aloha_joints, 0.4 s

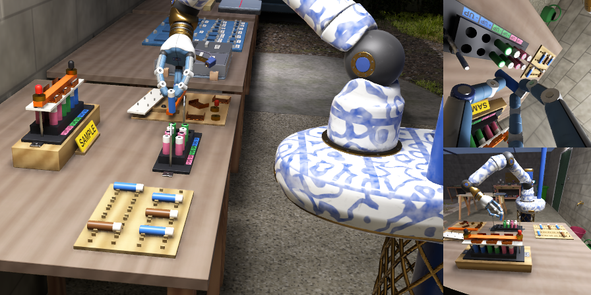R joints 32 54 -19 74 44 95 -150, 481 -205 142, 0 72 -69, 1 69 72, 22, tips 0 -28 147, 13 4 150, -14 4 150. Torso joints 591. Base. Camera 269 1100 557, 6 -92 -39, -99 -9 5
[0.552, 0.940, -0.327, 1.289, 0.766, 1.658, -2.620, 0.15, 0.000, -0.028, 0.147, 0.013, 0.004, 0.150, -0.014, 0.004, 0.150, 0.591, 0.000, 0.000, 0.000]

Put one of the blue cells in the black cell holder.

[0.632, 1.122, -0.239, 1.107, 0.714, 1.729, -2.661, 0.05, 0.000, -0.028, 0.146, -0.001, 0.002, 0.145, 0.000, 0.002, 0.145, 0.590, 0.000, 0.000, 0.000]
